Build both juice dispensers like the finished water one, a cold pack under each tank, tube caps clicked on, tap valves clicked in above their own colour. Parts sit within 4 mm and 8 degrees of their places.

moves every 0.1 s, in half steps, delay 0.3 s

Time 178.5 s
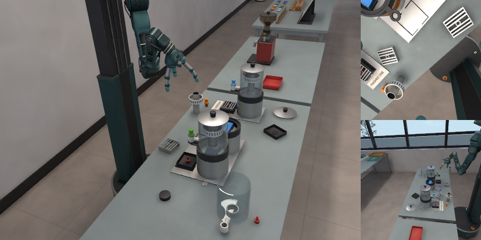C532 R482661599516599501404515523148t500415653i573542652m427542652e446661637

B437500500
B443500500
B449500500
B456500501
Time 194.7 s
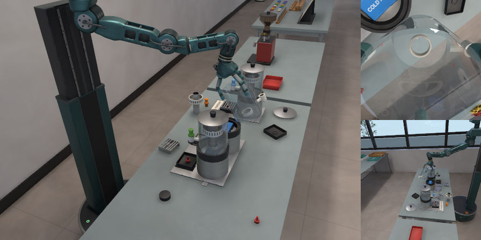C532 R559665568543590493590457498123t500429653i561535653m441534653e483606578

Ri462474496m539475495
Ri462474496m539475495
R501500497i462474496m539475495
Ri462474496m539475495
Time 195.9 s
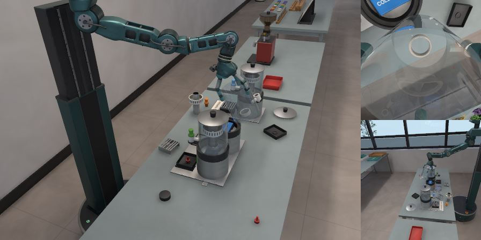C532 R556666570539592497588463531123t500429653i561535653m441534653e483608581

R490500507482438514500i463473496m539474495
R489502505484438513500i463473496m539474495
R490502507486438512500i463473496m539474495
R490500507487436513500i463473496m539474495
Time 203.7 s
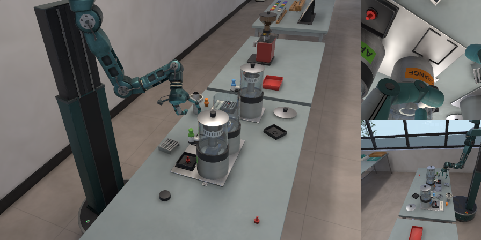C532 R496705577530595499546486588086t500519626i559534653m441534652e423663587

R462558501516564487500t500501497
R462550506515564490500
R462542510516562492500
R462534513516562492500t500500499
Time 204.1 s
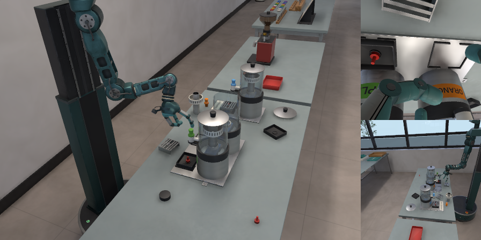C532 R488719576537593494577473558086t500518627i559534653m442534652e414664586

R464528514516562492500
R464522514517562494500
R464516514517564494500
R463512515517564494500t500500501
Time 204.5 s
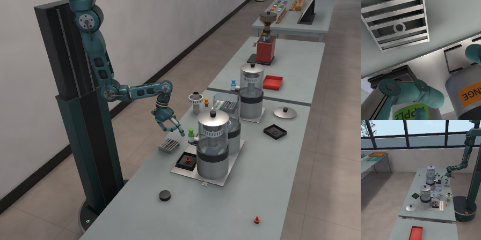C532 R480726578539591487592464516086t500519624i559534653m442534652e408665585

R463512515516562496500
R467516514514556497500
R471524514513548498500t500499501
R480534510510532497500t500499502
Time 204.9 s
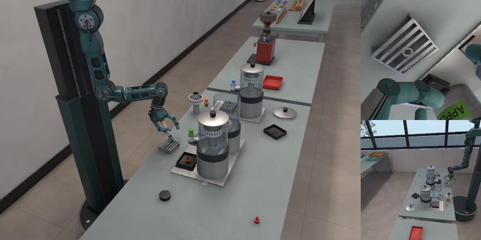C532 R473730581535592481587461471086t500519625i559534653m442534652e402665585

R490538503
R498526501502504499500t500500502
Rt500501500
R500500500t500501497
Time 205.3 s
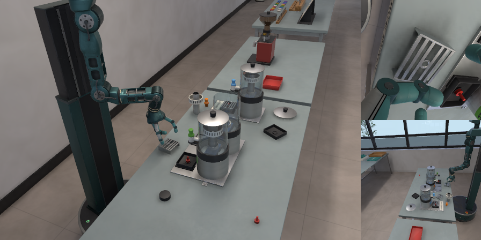C532 R468736583531593479577462448086t500518627i559534653m442534652e398665585

hold
R500502500
R500514500
R500526500
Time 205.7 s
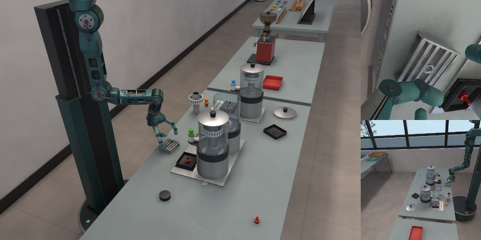C532 R468737583531593479576462448087t500519625i559534653m442534652e399665585

R500532500
R500530500
R500526500
R498520501t500500501
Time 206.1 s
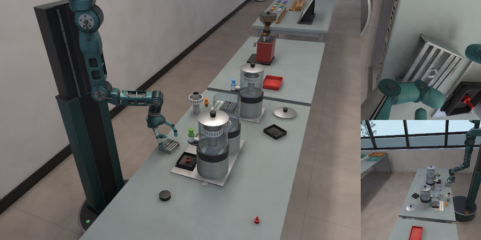C532 R468742583531593479576462448087t500519624i559534653m442534652e400665585

R500510500
Rt500499502
hold
R500500500t500499502
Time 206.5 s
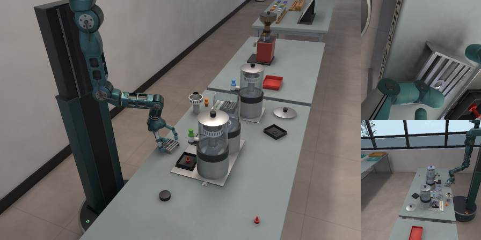C532 R468746583531593479576462448087t500519625i559534653m442534652e401665585

Ri491495500m509495500
Ri486492500m513492500
Rt500501497
hold
Ri492495499m508495500
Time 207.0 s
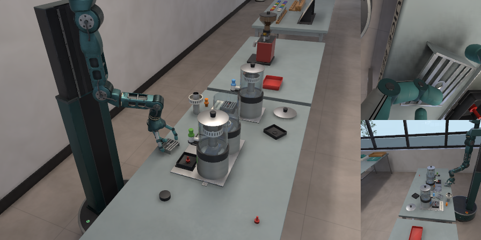C532 R468746583531593479576462448078t500518628i554531653m446531653e401665585

Rt500500499i488493499m512493500
Ri485492499m515491499
Ri483490498m518490498
Ri480489498m520488497
Ri478488497m522487497
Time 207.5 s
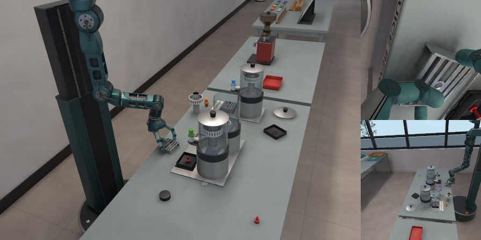C532 R468746583531593479576462448070t500519624i548528652m452528652e401665585

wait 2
R500472500
R500448491500498500500
R504444455500492500500
R508460418500484500500
R516480393500482500500
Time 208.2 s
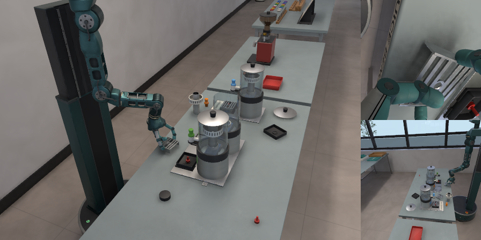C532 R468740583532593479577462448070t500519624i548528652m452528652e399665585

R522494393500482500500
R536502412498486501500
R553504437
R561502458497498499500
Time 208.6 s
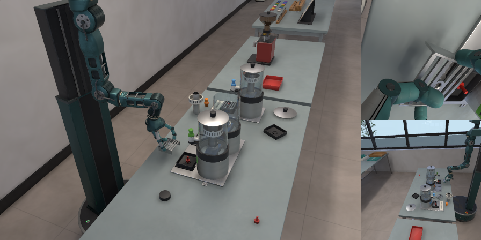C532 R471735564534593484582463457070t500519624i548528652m452528652e403665584

R560500467
R553500476
R547500478
R542498481
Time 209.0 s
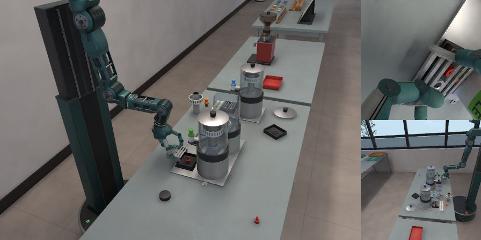C532 R482736554534593484584462460070t500519624i548528652m452528652e416664579

R538498483
R524498490
hold
hold
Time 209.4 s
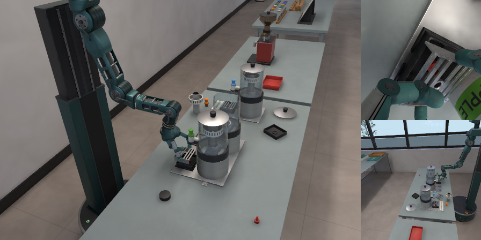C532 R491736550534592484583462460070t500519624i548528652m452528652e426661575

hold
hold
R500502500
R500506500
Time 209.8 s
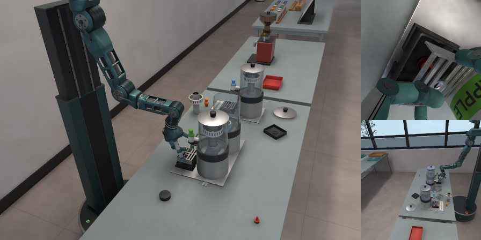C532 R492736549535592484583462460070t500519624i548528652m452528652e427661575

R500508500
R498510501
R498512501
R500512500
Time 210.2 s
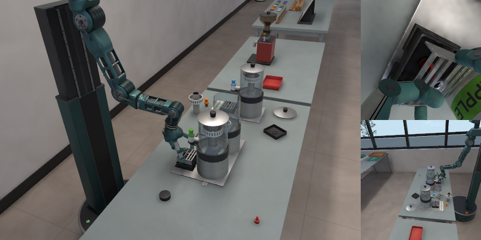C532 R492737549534592484583462460070t500519624i548528652m452528652e427661575

R501512502498500501500
R501510502
R500510500
R499510498
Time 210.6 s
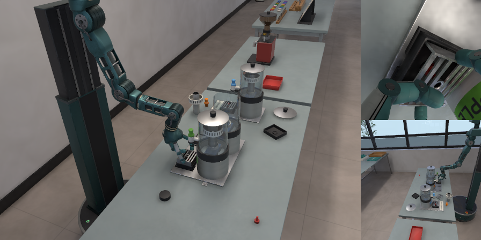C532 R492739549534592484583462460070t500519624i548528652m452528652e428661575

R499512498
R500512500
hold
hold
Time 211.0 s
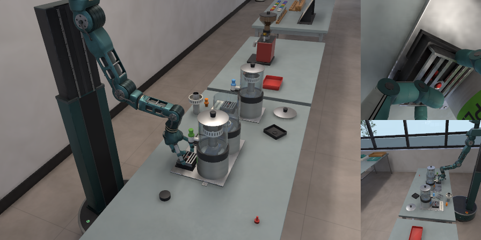C532 R492742549534592483584462460070t500519624i548528652m452528652e429660574

Rt500500503i495497500m505497500
Rt500500502i493496500m507496500
Rt500500499i490494500m510494499
Ri487493500m514492499
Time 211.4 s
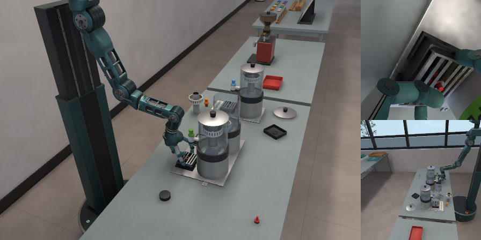C532 R492743549534592483584462460071t500519626i548528652m451528653e429660574

R500502500i484491499m517490498
Rt500500499i482489498m519489497
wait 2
Ri511506500m489506500
Rt500500501i516509499m484509499
Ri519511497m482511497
R502502499t500500502i507504499m493504499
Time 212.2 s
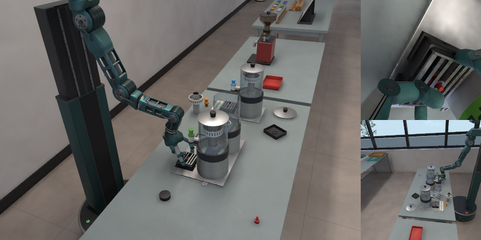C532 R492743549535592483583462460070t500519624i548528653m452528652e429660574

Ri496497501m504498501
Rt500500502i491495502m508495502
Ri493496501m507496501
Rt500499502i496498500
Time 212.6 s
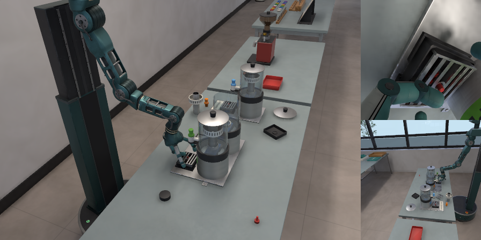C532 R492743549534592483584462460094t500519625i564537651m437537651e430660574

Rt500500501
Rt500500498
Rt500500497
Rt500500497
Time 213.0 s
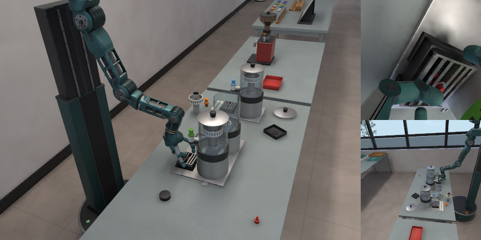C532 R492743549534592483584462460081t500519626i555532653m444532652e430660574

R498496501
R493480504
R484468508
R470472515
R458486519
R456496520t500500501
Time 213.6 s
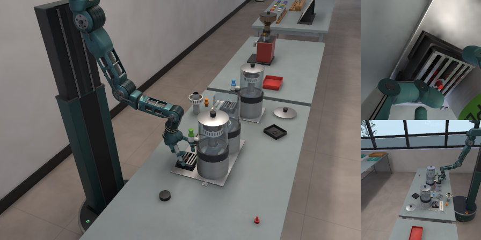C532 R490739550534592483584462460081t500519624i555532653m444532652e427661575

R460498518
R466498517t500500502
R473498514
R484498508t500500502
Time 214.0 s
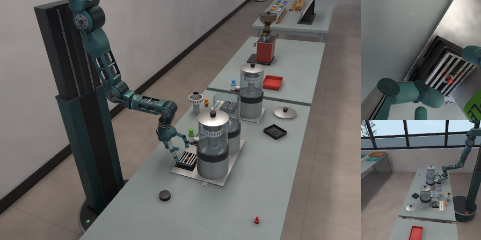C532 R483738554534592483584462460081t500519625i555532653m444532652e417664579

Rt500499502
Rt500500501
Rt500500498
R501498497502502499500t500486510i477487500m524486500
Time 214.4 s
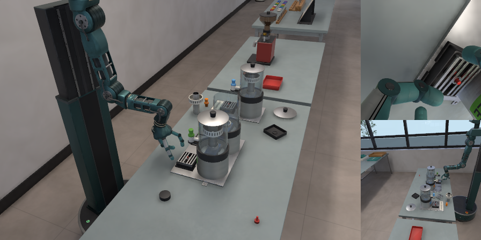C532 R479737556534592483584462460081t500519628i555532653m444532652e413664581

R497490490505516497500t500448525i480488500m520488500
R495478482510530497500t500440523i490494499m510494499
R491468473515546495500t500457511
R489458465519556493500t500478503
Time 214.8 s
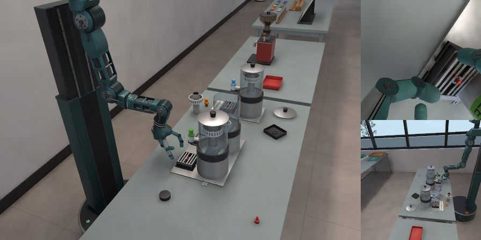C532 R479736555534592483582462456045t500499641i540523653m461523653e413664581

R490456462521560492500t500493499
R492454462521562492500t500497499
R495452460519562493500
R497450459519562493500
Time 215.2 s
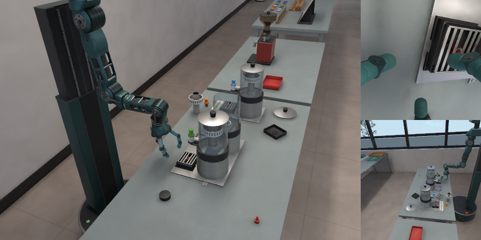C532 R477729549532593483558466426076t500454653i540523652m460523652e412665579

R500446460519562493500
R502444459519562493500
R504440455518562495500
R505434453518562495500
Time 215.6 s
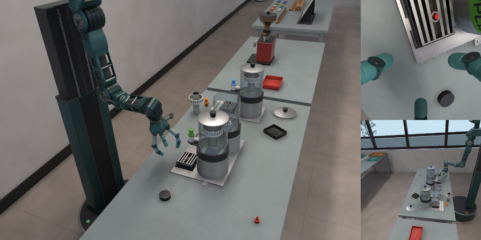C532 R476718540529594482518476405076t500454652i540523652m460523652e412664577

R504428451521562496500
R502424450521562496500
R502422450520560499500
R501424453518556500500
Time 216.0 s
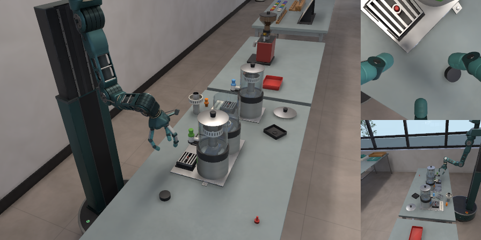C532 R476705531525595483474489404076t500454652i540523652m460523652e414663571

R500434460516546501500
R497448468512536501500
R497470481507520501500
hold
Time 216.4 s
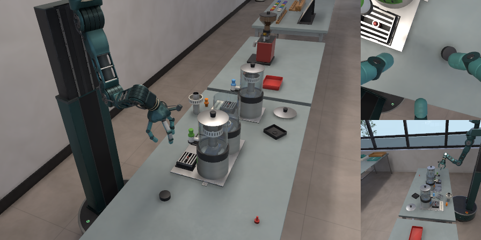C532 R476688521519597488437502422076t500454652i540523652m460523652e418661563

hold
hold
R501502502
R500510500e500510500
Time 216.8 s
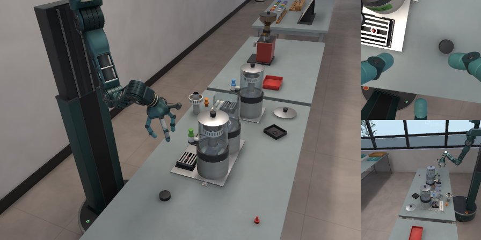C532 R476686519518598489433504426076t500454652i540523652m460523652e419660560

R500522500e500522500
R500534500e500536500
R500542500e500542500
R500552500e499546503
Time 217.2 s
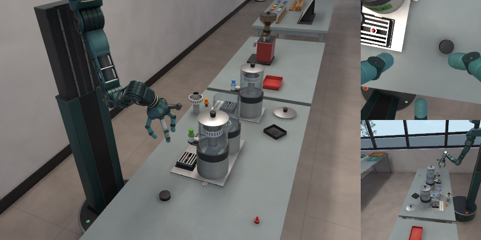C532 R476688519518598488433504426076t500454652i540523652m460523652e419662561

R500554500e497546504
R500550500e499546503
R500546500e498544501
R500542500e500542500
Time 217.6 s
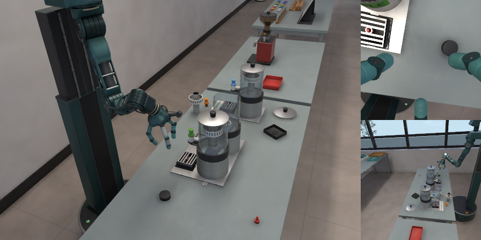C532 R476698519518598489433504426076t500454652i540523652m460523652e419671561

R500542500e500542500
R500540500e500542500
R500540500e500542500
R500540500e500542500
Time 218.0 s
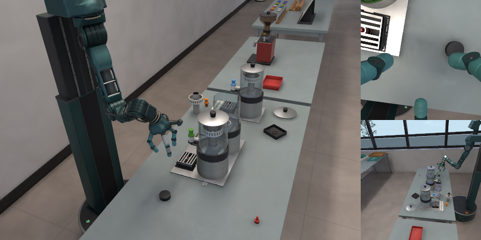C532 R476707519518598489433504426076t500454652i540523652m460523652e419680561

R500544500e500544500
R500544500e500544500
R500544500e500544500
R500542500e500544500
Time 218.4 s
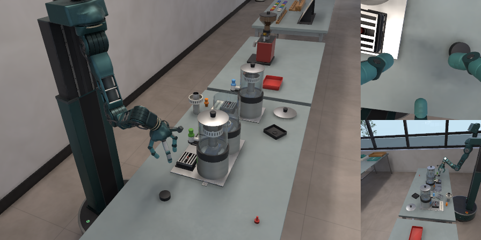C532 R476716519518598488433504426076t500454652i540523652m460523652e419689561

R500542500e500544500
R500540500e500544500
R500542500e500544500
R500544500e500544500
